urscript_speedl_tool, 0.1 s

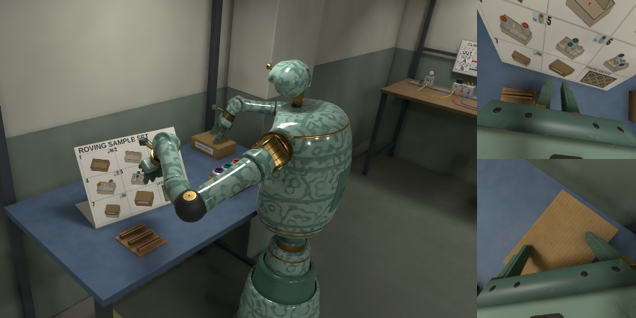R -52 858 2001, -50 86 -8, -17 0 99, 109. L -260 769 1349, -35 87 36, 72 0 70, 18. Base. Camera 937, 4 44 90, 100 -9 0

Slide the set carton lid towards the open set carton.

speedl(in_tool([0.005, -0.044, 0.001, 0.21, -0.06, -0.31]), a=5) # right
rq_move(0) # right
speedl(in_tool([0.000, 0.000, 0.000, 0.00, 0.00, 0.00]), a=5) # left
rq_move(214) # left
set_base([0.000, 0.000, 0.00])
